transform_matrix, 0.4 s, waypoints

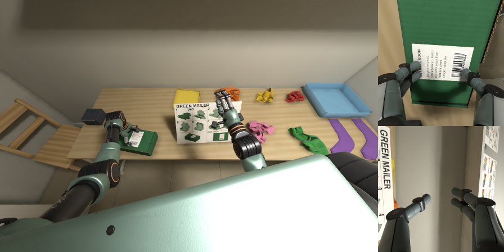R 469 -234 451, 100 7 3, -4 10 99, 39, tips 0 -29 145, 12 28 146, -12 27 146. L 581 257 88, 4 -2 -100, -91 40 -4, 81, tips 0 50 145, 12 -48 146, -12 -48 146. Base. Camera 118 -17 858, 51 -12 -85, -23 -97 0
right matrix: -0.064 -0.040 0.997 0.469 0.993 0.100 0.068 -0.234 -0.103 0.994 0.033 0.451; gripper: 0.039; thumb: 0.000 -0.029 0.145; index: 0.012 0.028 0.146; middle: -0.012 0.027 0.146
left matrix: -0.402 -0.915 0.035 0.581 -0.915 0.402 -0.016 0.257 0.000 -0.039 -0.999 0.088; gripper: 0.081; thumb: 0.000 0.050 0.145; index: 0.012 -0.048 0.146; middle: -0.012 -0.048 0.146
base: 0.000 0.000 0.000

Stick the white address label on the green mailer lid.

right matrix: -0.064 -0.039 0.997 0.471 0.993 0.101 0.068 -0.233 -0.103 0.994 0.033 0.450
left matrix: -0.402 -0.915 0.033 0.584 -0.915 0.402 -0.015 0.267 0.001 -0.036 -0.999 0.109; gripper: 0.089; thumb: 0.000 0.054 0.145; index: 0.012 -0.053 0.147; middle: -0.012 -0.053 0.147
